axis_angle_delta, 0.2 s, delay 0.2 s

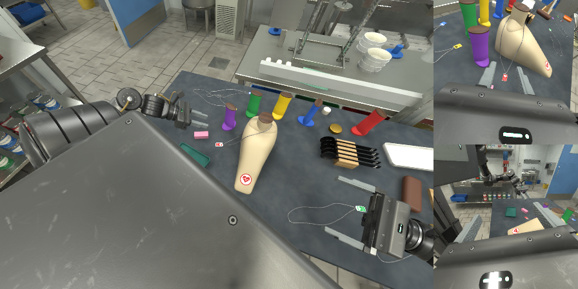R 349 -98 300, -26 96 -7, 93 27 25, 110. L 402 390 153, 63 -61 -47, -68 -73 4, 41. Camera 101 46 700, 39 35 -85, 67 -74 0

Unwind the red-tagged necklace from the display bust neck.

right position: 0.0 0.0 0.0
left position: 1.1 -3.6 -8.5; rotation: 0.77 0.56 -0.32 14.8; gripper: 3.8
